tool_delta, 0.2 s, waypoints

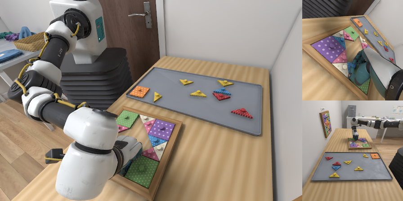R -123 420 210, 0 100 0, 23 0 97, 3, tips 17 33 106, 18 58 108, 7 44 69, -10 41 62, -21 39 56. Base. Camera 440, -7 65 76, 99 11 0

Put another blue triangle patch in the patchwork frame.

R500500500500500500501t500499500i500501500m500500500r500500500l500500500 B500500500
